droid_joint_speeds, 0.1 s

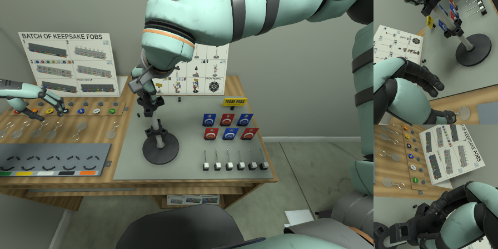R joints 120 47 -90 116 -117 66 -130, 417 31 286, 0 -1 -100, 82 57 -1, 22, tips 13 21 104, 20 55 105, 5 56 105. L joints 40 71 -9 105 138 -106 1, 434 302 250, -1 0 -100, -35 94 0, 31, tips 13 -18 105, 20 -61 106, 6 -61 106. Torso joints 291. Base. Head -10 48. Camera 110 -13 553, 60 -12 -79, -18 -98 1

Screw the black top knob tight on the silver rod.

[0.45, -0.55, -0.25, -0.21, -0.25, 1.21, 1.54, 0.90, -0.002, 0.007, -0.009, 0.000, 0.000, 0.000, 0.000, 0.000, 0.000, 0.01, 0.00, -0.01, 0.00, 0.00, 0.00, 0.01, 0.62, 0.000, 0.000, 0.000, 0.000, 0.000, 0.000, 0.000, 0.000, 0.000, 0.000, 0.000, 0.000, 0.00, 0.00, 0.00]
